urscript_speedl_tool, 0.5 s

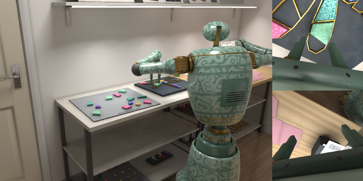R 827 486 1956, 0 100 0, -25 0 -97, 110. L 156 573 1902, 0 100 0, 85 0 -53, 56. Base. Camera 638, 0 32 95, 100 0 0

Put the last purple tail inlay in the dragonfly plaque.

speedl(in_tool([0.000, 0.000, 0.000, 0.00, 0.00, 0.00]), a=5) # right
rq_move(0) # right
speedl(in_tool([-0.213, -0.045, -0.005, 0.01, 0.01, -0.27]), a=5) # left
rq_move(125) # left
set_base([0.000, 0.000, 0.000])
